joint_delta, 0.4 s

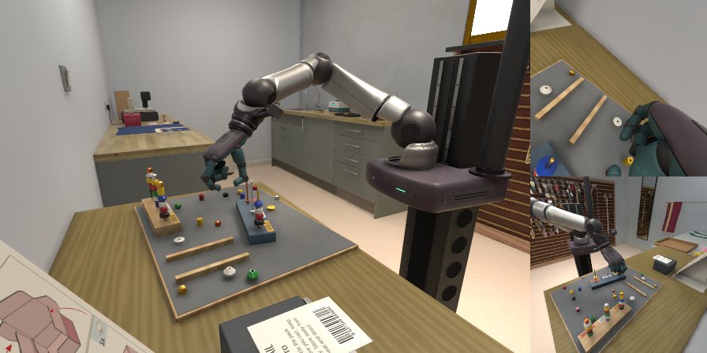R joints 49 59 80 96 -74 43 30, 617 57 116, -2 6 -100, 95 32 0, 19, tips 17 23 107, 17 70 108, 7 44 72, -10 41 61, -22 40 56. Torso joints 659. Base. Camera 704 667 334, -27 -92 -30, -96 29 -2

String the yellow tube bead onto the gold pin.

R472634495352511523248499t499501500i500501499m500500502r500500503l501500503 B500500500
